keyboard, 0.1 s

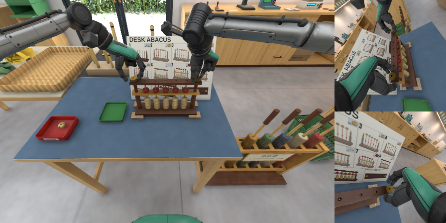R 115 281 441, -1 100 0, 59 1 81, 34, tips 15 23 124, 24 71 125, 7 72 125, -10 42 60, -22 40 54. L -136 281 439, -1 100 0, -92 -1 -39, 36, tips 15 -22 124, 24 -73 125, 6 -73 125, -10 -42 60, -22 -40 54. Base. Camera 474, 0 74 68, 100 0 0

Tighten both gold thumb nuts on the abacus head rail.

R> q10 little 1 -1 2 L> w1 q10 x1 ring 0 -1 2
